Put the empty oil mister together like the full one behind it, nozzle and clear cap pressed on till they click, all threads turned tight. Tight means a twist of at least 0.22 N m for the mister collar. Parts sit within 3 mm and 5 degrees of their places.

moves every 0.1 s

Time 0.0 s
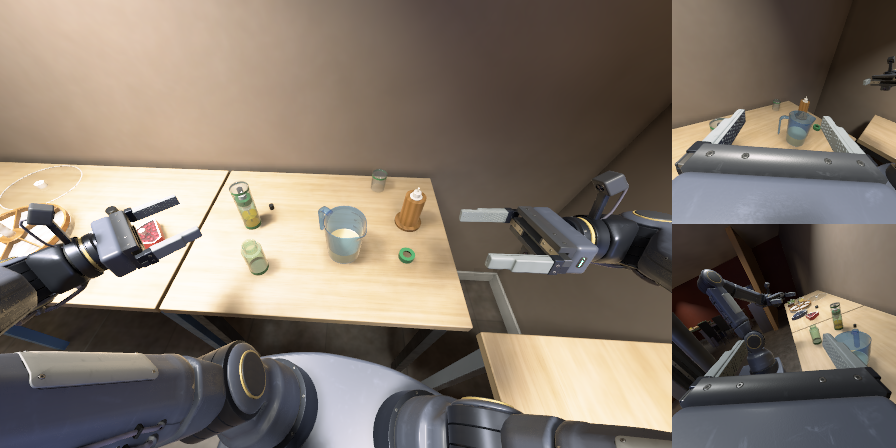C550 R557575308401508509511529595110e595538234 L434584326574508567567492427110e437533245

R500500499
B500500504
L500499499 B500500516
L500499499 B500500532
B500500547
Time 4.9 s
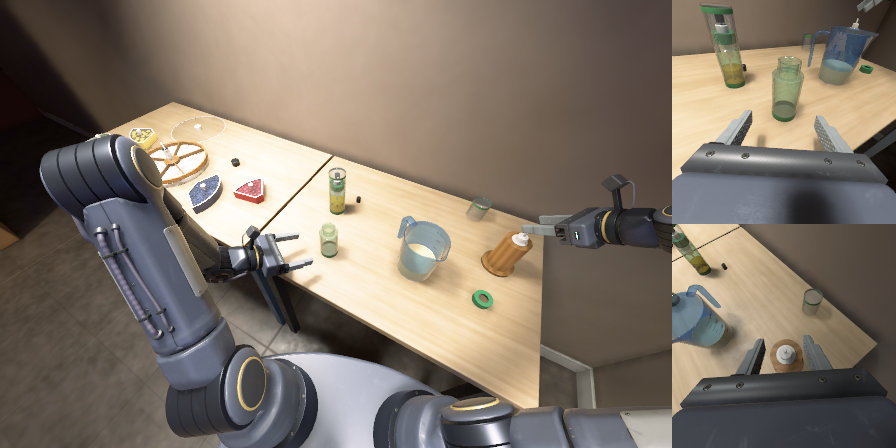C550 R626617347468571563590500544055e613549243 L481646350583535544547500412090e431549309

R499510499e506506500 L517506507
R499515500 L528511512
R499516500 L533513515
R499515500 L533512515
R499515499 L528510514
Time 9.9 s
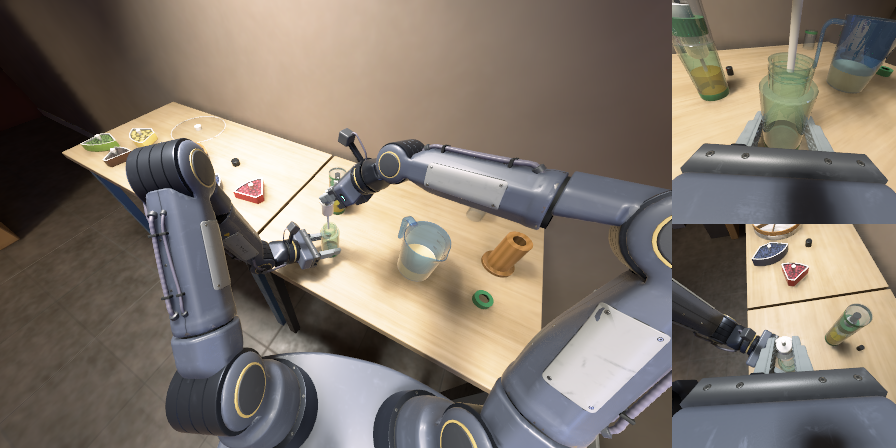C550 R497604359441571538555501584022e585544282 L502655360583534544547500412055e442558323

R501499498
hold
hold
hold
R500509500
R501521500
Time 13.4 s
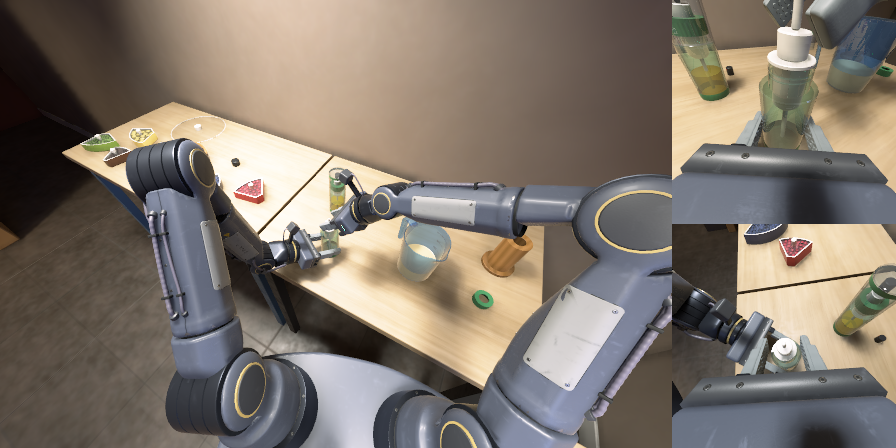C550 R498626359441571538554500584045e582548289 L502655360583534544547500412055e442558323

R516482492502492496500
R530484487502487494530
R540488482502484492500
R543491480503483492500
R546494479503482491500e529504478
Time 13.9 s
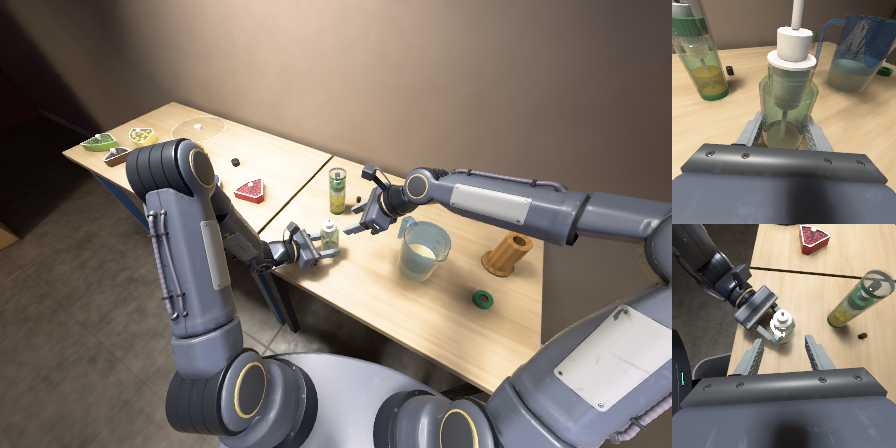C550 R515620352442577527532490594067e594548280 L502655360583534544547500412055e442558323

R546496479503482491500e526504479
R546497480503482491500e521503479
R545497479502482491500e516501478
R546497479502482491500
R547497480502482491500
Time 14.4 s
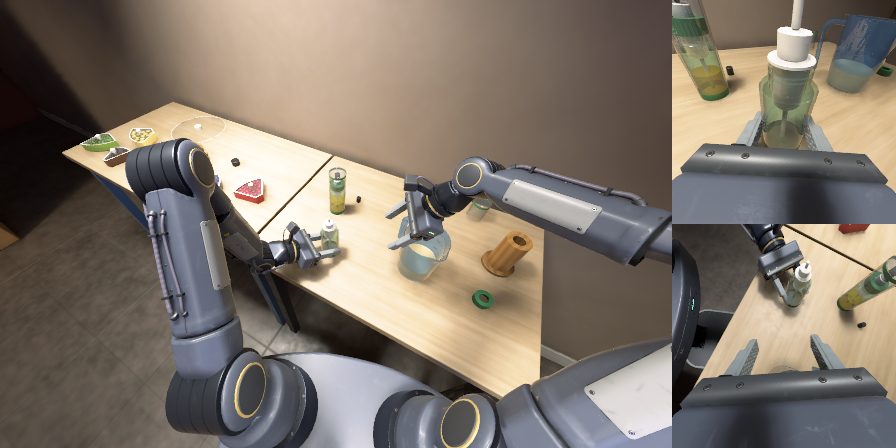C550 R538618341449585514499483599075e604548268 L502655360583534544547500412055e441558323

R547497480503482491500
R546497480503482491500
R546498480503483491500e505498481
R546498481502483491500
R548498481502482490500
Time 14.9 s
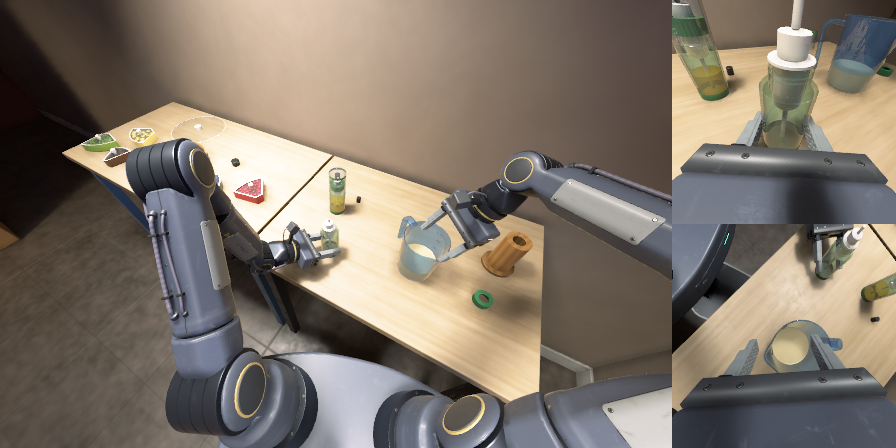C550 R562617332460591504466481592075e607546257 L502655360583534544547500412055e441558323

R548498480503482491500
R548500480503482491500
R547504480503482491500e500498485
R545510482502482490500
R544517483503483490500
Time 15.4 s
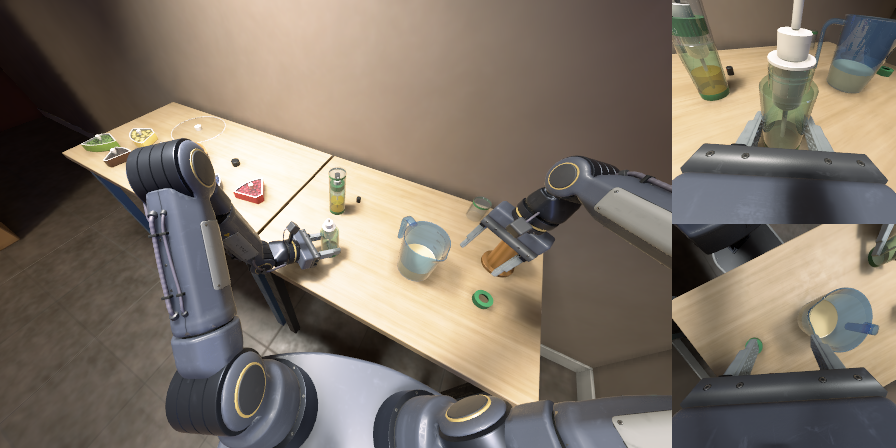C550 R584619324473596499439484577075e606544248 L502655360583534544547500412055e441558323

R539525484503483491500
R534532486503483491500
R527538489502483491500
R521542492503482491500e515512504
R515544495503483491500e517515507
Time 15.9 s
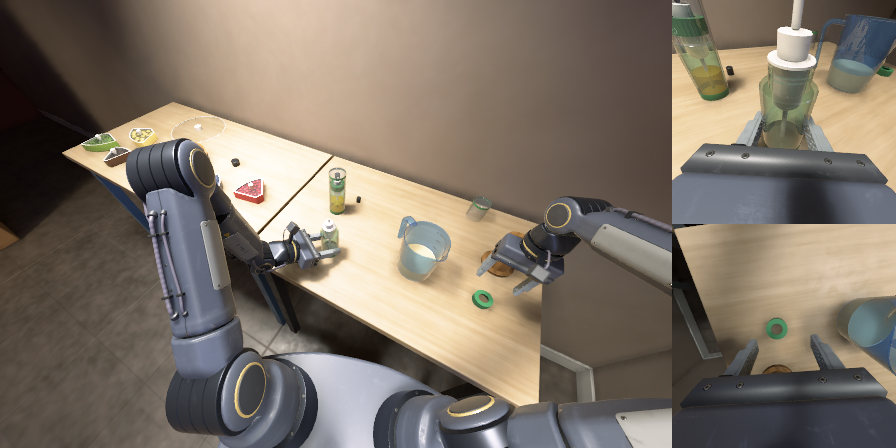C550 R602638317490600498414493551075e610547247 L502655360583534544547500412055e441558323

R510543496503484491500e516515510
R505535498502486493500
R502524499502490495500
R500513499
hold
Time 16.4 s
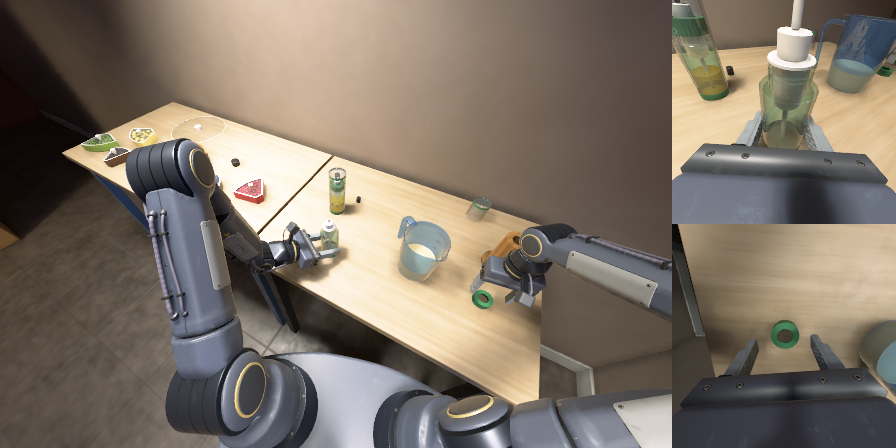C550 R604652317500600500406500535075e615553251 L502655360583534544547500412055e441558323

hold
R500500500500500500493
R500509501
R500519501
R499524500
R499521499
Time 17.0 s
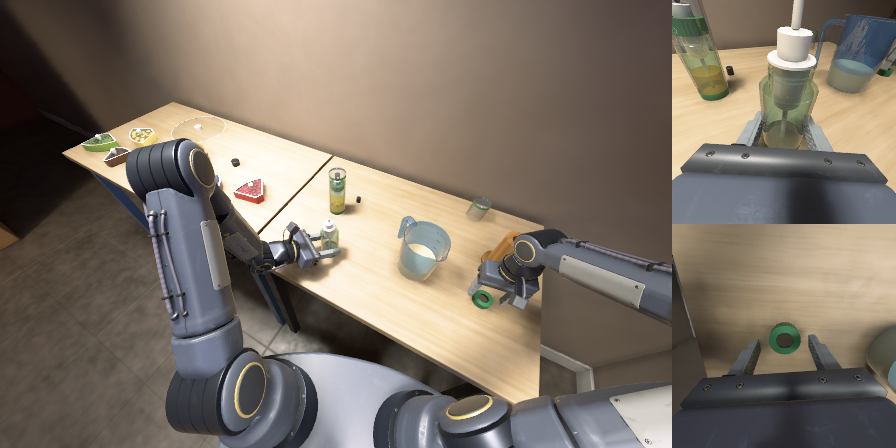C550 R604659317500600500406500535068e618556254 L502655360583534544547500412055e441558323

R499513499501500499467
R500506499
hold
hold
R499488499500498500500e499498494
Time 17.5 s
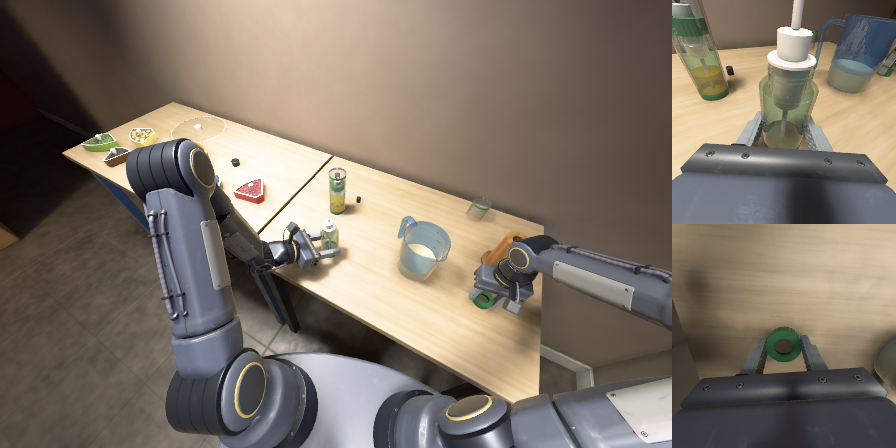C550 R604662317500600500406500535047e619557256 L502655360583534544547500412055e441558323

R499473500500494500500
R497458501500488500500
R493450502500483500500
R487447504500480500500
R481449506499480500500e485486492
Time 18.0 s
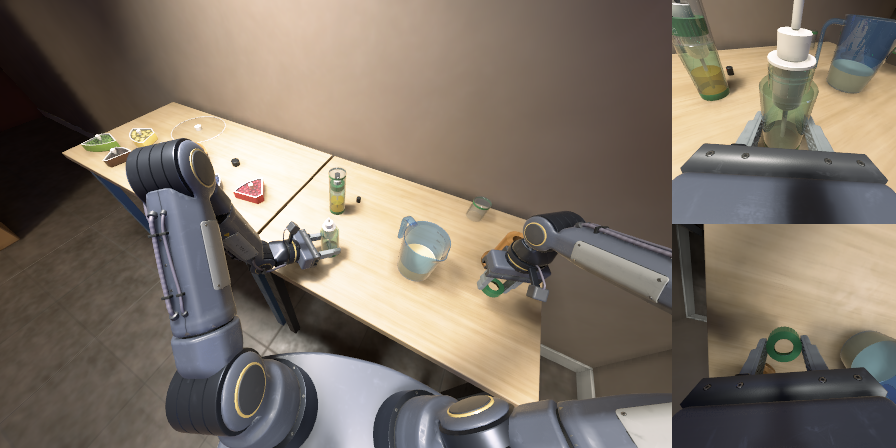C550 R601642318500600501401500513047e612549248 L502655360583534544547500412055e441558323

R474452509499480500500e490491499
R467459512500480500500e495496506
R460466515500480500500
R455474517500480500500
R451481518500480501500
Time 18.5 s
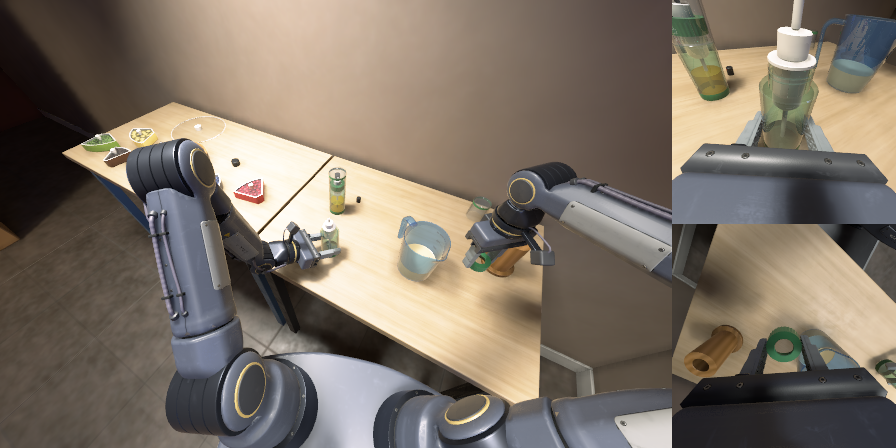C550 R584622325501600500403501478047e609547253 L502655360583534544547500412055e441558323

R450487519500480501500
R449492519500480500500e501516546
R449495520500480500500
R449496520500480500500
R448495519501480500500
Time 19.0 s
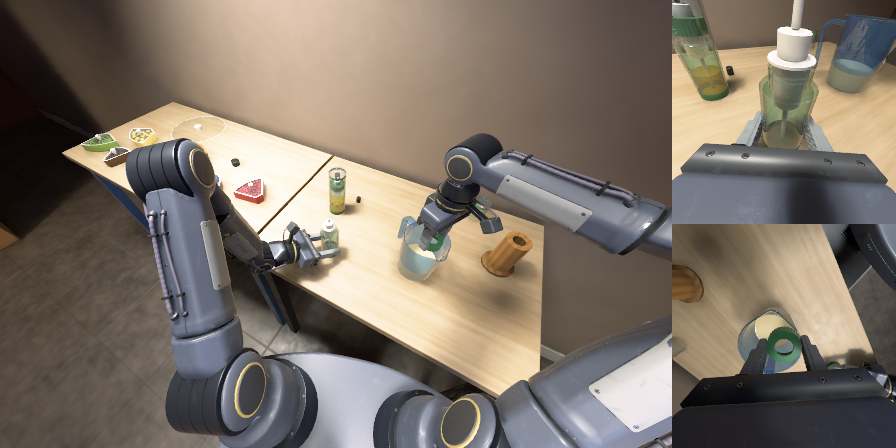C550 R557618336500600499417500444047e607554276 L502655360583534544547500412055e441558323

R449495519501480500500e478514545
R448495519500480501500e474516546
R448496520500480501500e469516544
R449496520501480500500e464513539
R449496519501480500500e460513536
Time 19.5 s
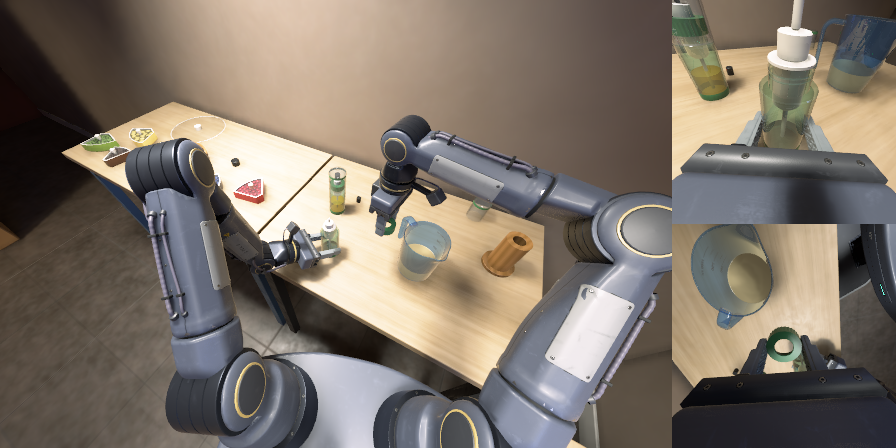C550 R531616346500600500442500419047e592561298 L502655360583534544547500412055e442558323

R449497519500480500500e457514533
R450499519500480500500e455515529
R450502519501480500500e453515525
R454507517501482501500e456516521
R461513514501484501500e463517517
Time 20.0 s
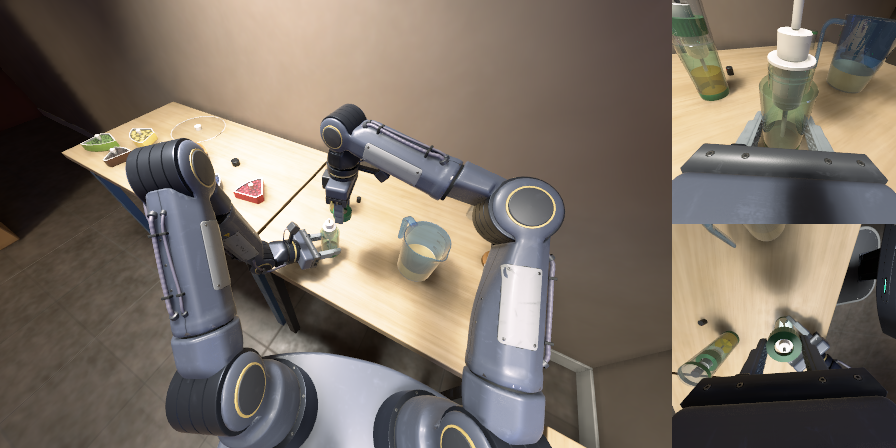C550 R505617356501600500474500404047e569569312 L502655360583534544547500412055e442558323

R477521509500489500500
R492525503501494500500
R499525500
R501521499
R501513499
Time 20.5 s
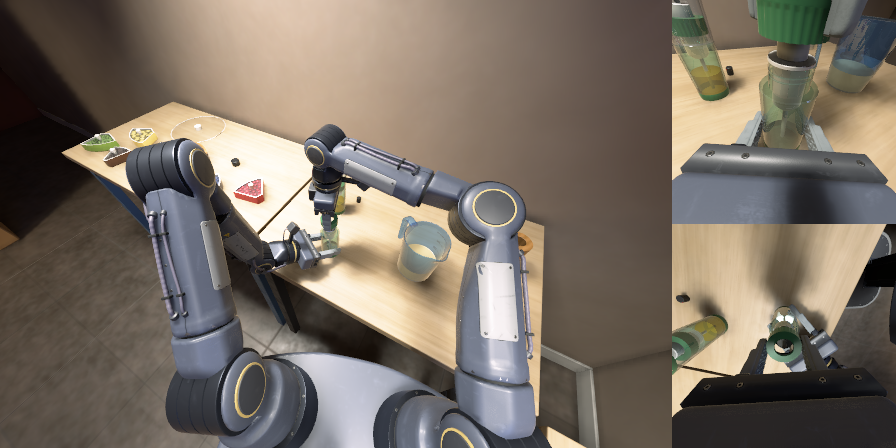C550 R499628358501600500485500401047e564574316 L502655360583534544547500412055e442558323

hold
hold
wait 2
R500500498
R500501498
R500503498
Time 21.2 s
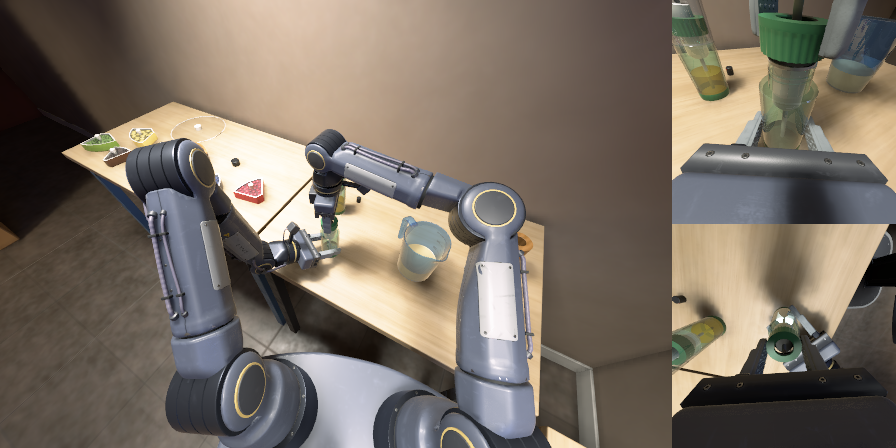C550 R499630358500600500484501401047e565575316 L502655360583534544547500412055e442558323

R500505499
R500506499
R501506499
R501504499
hold
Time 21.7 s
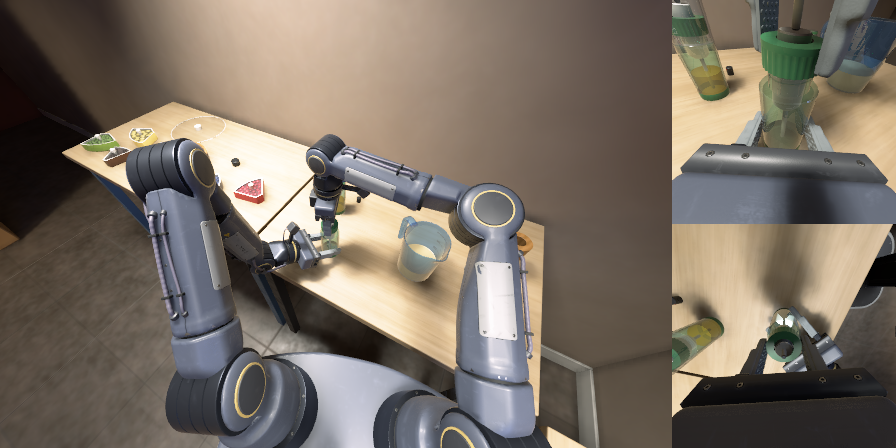C550 R499633358500600500484500401047e565576317 L502655360583534544547500412055e442558323

hold
R500501499500513500505
R500501499500527500500e499500500
R500501499500541500500
R500501499500549500500
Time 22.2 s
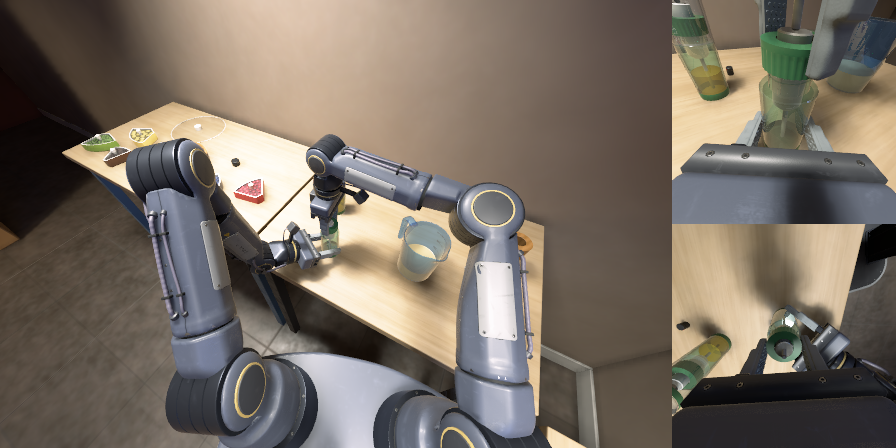C550 R499633358500600500461500408047e565575317 L502655360583534544547500412055e442558323

R500501499500553500500e497493496
R500501499500554500500
R500501499500555500500
R500501499500554500500e497492496
R500501499500554500500
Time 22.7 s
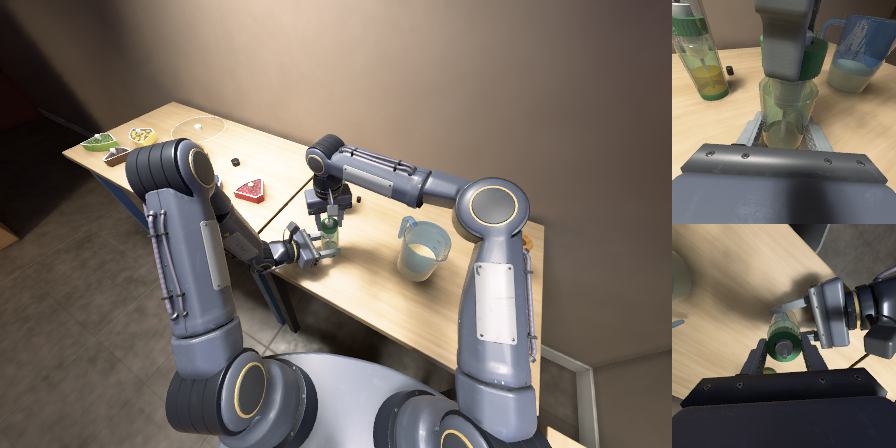C550 R499633358501600500403501476047e563570314 L502655360583534544547500412055e442558323

R500501499500555500500
R500501499501554500500e496493495
R500501499501555500500
R500501499500555500500
R500501499500554500500e495492495
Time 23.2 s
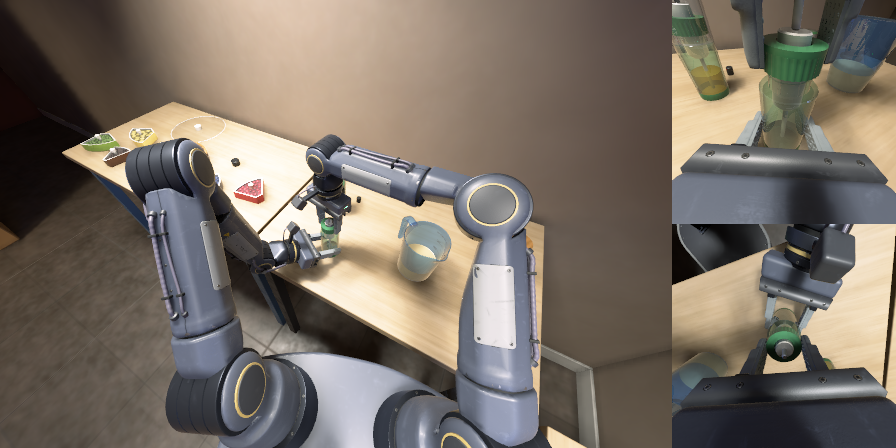C550 R499633358501600500431501573047e560565311 L502655360583534544547500412055e442558323

R500501499501555500500
R500501499501553500500
R500501499500547500500e495495496
R500501499500537500515
R500501499501521500500
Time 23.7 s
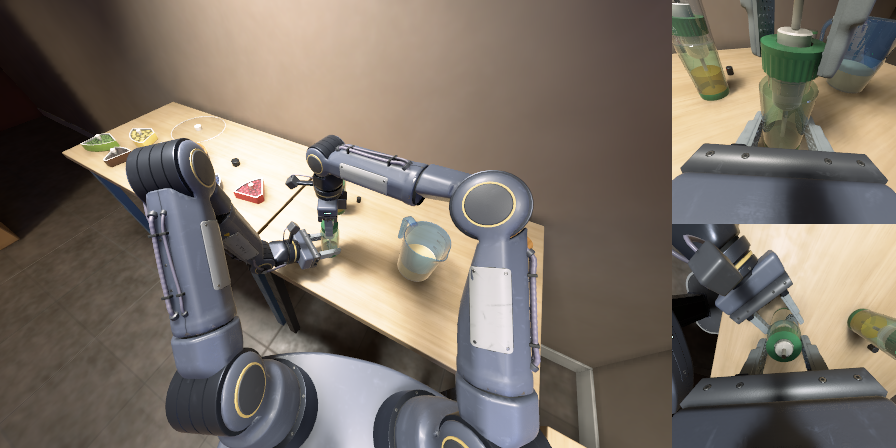C550 R499633358500600500508500600047e558562309 L502655360583534544547500412055e442558323

hold
hold
R501499499500498500500
R501499499500487500500
R501499499500474500500
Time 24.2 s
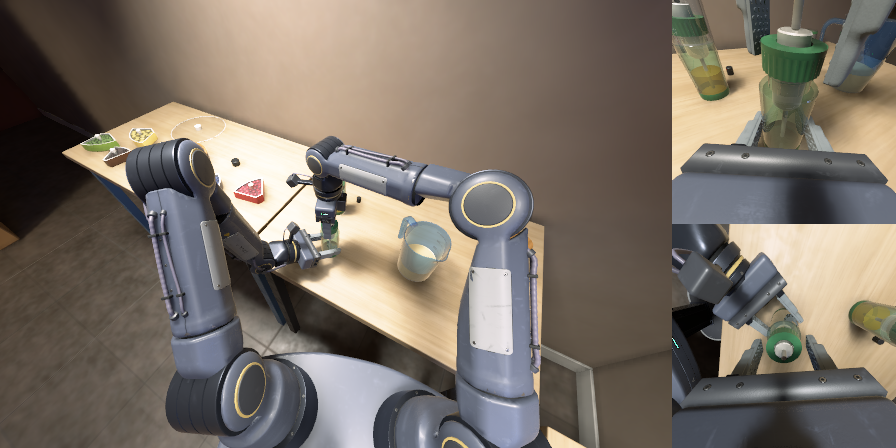C550 R499634358500600500509500600062e558562309 L502655360583534544547500412055e442558323

R500499499500459500500
R500499498499450500500e507511508
R500499499500446500500
R501500499500445500500
R501500499500444500500e506511506
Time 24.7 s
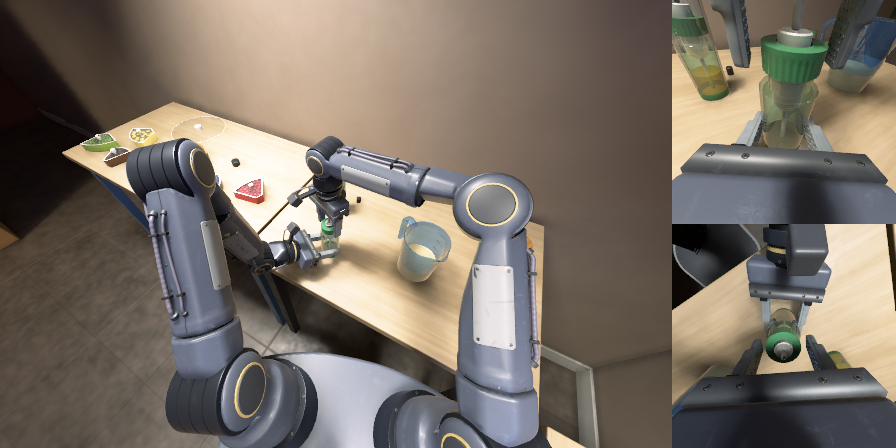C550 R499634358500600500432500573062e561566311 L502655360583534544547500412055e442558323

R501499499500445500500
R501499499500445500500
R500499499500445500500e504511507
R500500499499445500500
R501499499500445500500
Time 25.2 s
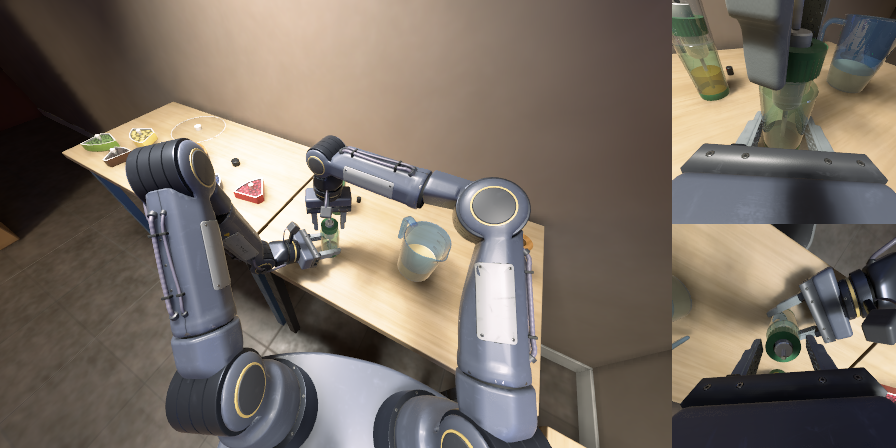C550 R499633358500600500400500493062e563571314 L502655360583534544547500412055e442558323

R501500499500445500500e504511505
R500499498500445500500
R500500499500446500500
R501499499500446500500e502510505
R501499499500445500500
